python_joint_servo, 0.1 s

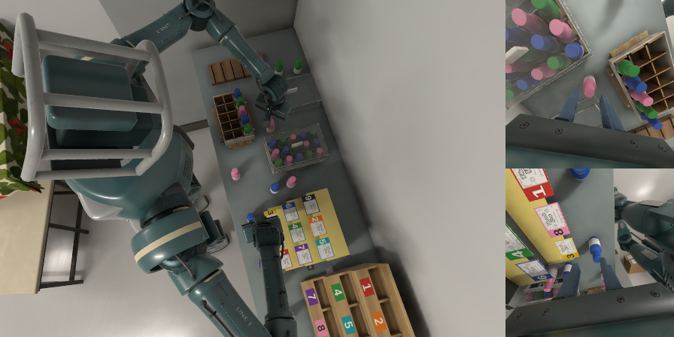R joints 100 80 -143 141 59 -44 -11, 241 -223 930, 7 33 -94, -98 20 0, 37. L joints 83 24 -109 91 -97 68 -77, 454 85 912, 0 0 -100, -55 84 0, 37. Torso joints 501. Base. Camera 171 -325 1973, 12 25 -96, 89 -46 0
right.servo_j([1.740, 1.388, -2.489, 2.465, 1.035, -0.765, -0.200])
right.gripper.move(0.037)
left.servo_j([1.451, 0.416, -1.910, 1.584, -1.693, 1.187, -1.350])
left.gripper.move(0.037)
torso.move(0.501)
base.move(0.000, 0.000, 0.000)

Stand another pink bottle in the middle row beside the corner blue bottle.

right.servo_j([1.656, 1.715, -2.382, 2.420, 1.245, -0.806, -0.673])
left.servo_j([1.447, 0.416, -1.913, 1.583, -1.697, 1.183, -1.351])
torso.move(0.504)
